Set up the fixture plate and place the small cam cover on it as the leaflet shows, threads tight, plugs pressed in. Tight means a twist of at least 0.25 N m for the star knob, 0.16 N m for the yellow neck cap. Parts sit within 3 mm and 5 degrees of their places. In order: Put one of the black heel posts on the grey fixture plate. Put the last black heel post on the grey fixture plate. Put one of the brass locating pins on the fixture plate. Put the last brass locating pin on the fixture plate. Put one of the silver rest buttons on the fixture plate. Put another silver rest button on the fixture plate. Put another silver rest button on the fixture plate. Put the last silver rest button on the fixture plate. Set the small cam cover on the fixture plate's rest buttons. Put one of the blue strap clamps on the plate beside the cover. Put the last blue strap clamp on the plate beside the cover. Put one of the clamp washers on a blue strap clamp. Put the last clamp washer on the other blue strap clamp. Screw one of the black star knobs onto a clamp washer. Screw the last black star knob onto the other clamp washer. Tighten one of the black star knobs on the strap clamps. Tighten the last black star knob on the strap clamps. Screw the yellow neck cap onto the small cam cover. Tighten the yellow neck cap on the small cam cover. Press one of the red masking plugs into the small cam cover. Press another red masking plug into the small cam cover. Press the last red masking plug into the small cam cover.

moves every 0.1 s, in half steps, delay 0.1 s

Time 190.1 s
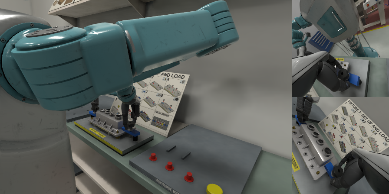C515 R494566405500600500531500595029t515516625i516577625m507543574e541486350 L446566448499600500473500596029t515484624i516423626m506456574e382504447

R500500500499402502500 L498500499499410497500
R500500500501412503500e492452477 L498500499499418497500
R500500500501422503500 L500500500501428498500
R501498503501444503500e457432523 L500500500498450499500
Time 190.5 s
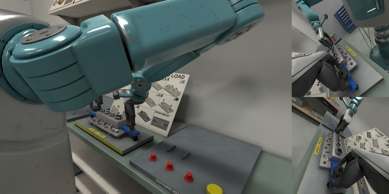C515 R493567405500600499455501589029t515516625i516577625m507543574e542474340 L446566448500600500417500555029t515484624i516423626m506456574e361500446

R503496506502468501500e478470515 L500498500498468499500
R504500505501476498500e504508500 L500500500500476500500
R502500501500476500500 L500500500500478500500
R498500499500476500500 L498502499500480500500e489484496
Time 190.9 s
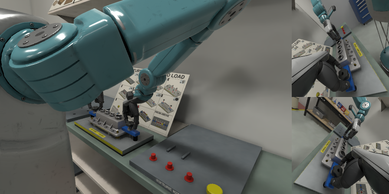C515 R494566406501600500439500579029t515516625i516577625m507543574e539472341 L446566448500600500408500538029t515484624i516423626m506456574e358499445

R500500500500476500500 L500498500501480498500
R500500500500476500500e527558485 L500500500500478500500
R500500500500476500500 L500502500500478500500
R500500500500468500500e517562494 L500500500500472500500
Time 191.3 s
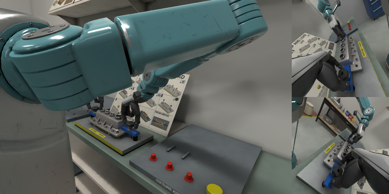C515 R493566406500600500424500566029t515516625i516577625m507543574e547486337 L446566448500600500402500521029t515484624i516423626m506456574e356495444

R500500500500452500500e514578504 L500500500502458501500
R501502498500442500500 L500500500500448500500e500468496
R500500500500438500500e494550527 L499500497499444502500e490496497
R499498502500432500500 L499500497499436502500e484536500
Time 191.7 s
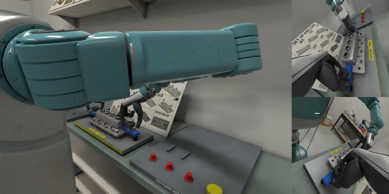C515 R494566405500600500407500537029t515516625i516577625m507543574e549497338 L446566448500600500400500491029t515484624i516423626m506456574e355490443

R500502500500426500500 L500502500500430500500e490548506
R499502502500420500500 L501498505501424498500
R499500502500408500500e455510574 L502496504501414498500
R500502500500400500500 L502500501501406498500
